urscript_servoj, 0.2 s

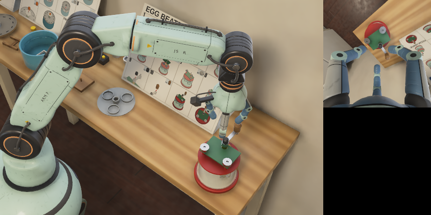R joints 57 21 72 8 82 -82, 306 -435 265, 0 -1 -100, 91 42 0, 59, tips 0 -38 147, 33 19 147, -33 19 147. Torso joints 249. Base. Camera -356 -758 1170, 50 41 -76, 63 -78 0
servoj([0.9890, 0.3743, 1.2504, 0.1331, 1.4243, -1.4397])
rq_move(148)
set_thumb([0.000, -0.038, 0.147])
set_index([0.033, 0.019, 0.147])
set_middle([-0.033, 0.019, 0.147])
set_torso([0.249])
set_base([0.000, 0.000, 0.0000])

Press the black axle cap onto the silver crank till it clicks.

servoj([1.0171, 0.3502, 1.2664, 0.1338, 1.4377, -1.4668])
set_thumb([0.000, -0.037, 0.147])
set_index([0.032, 0.019, 0.147])
set_middle([-0.032, 0.019, 0.147])
